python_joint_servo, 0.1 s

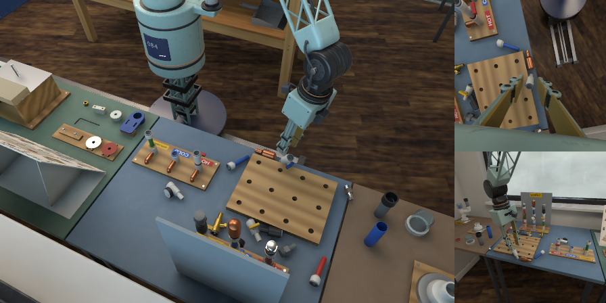R joints -60 52 83 -6 53 -5, 482 731 119, 1 -16 -99, -94 35 -6, 41. Torso joints 162. Base. Camera 1169 853 977, -54 -27 -80, -42 91 -2
arm.servo_j([-1.051, 0.908, 1.451, -0.109, 0.918, -0.088])
arm.gripper.move(0.041)
torso.move(0.162)
base.move(0.000, 0.000, 0.000)

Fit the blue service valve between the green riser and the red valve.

arm.servo_j([-1.035, 0.898, 1.494, -0.054, 0.829, -0.103])
